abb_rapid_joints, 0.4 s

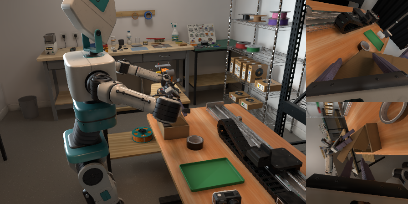R joints 85 60 -112 121 -67 13 68, 423 -47 206, 25 83 -51, -48 -35 -80, 30. L joints 70 32 -90 57 -42 55 -40, 584 70 125, 5 -79 -60, -65 -49 58, 122. Torso joints 389. Base. Camera -122 -1246 825, 33 86 -39, 93 -38 -3
T_ROB_R: MoveAbsJ [84.7,60.1,-111.6,120.5,-67.2,12.6,68.0], vmax, fine, tool0;
T_ROB_R: g_MoveTo 29.7;
T_ROB_L: MoveAbsJ [69.6,31.5,-89.7,56.9,-42.3,55.0,-39.7], vmax, fine, tool0;
T_ROB_L: g_MoveTo 122.3;
Set_torso [388.5];
Set_base [0.0,0.0,0.0];

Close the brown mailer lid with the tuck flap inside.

T_ROB_R: MoveAbsJ [54.9,61.8,-82.8,112.9,-32.9,23.2,33.2], vmax, fine, tool0;
T_ROB_L: MoveAbsJ [69.6,31.6,-89.7,57.0,-42.3,54.9,-39.8], vmax, fine, tool0;
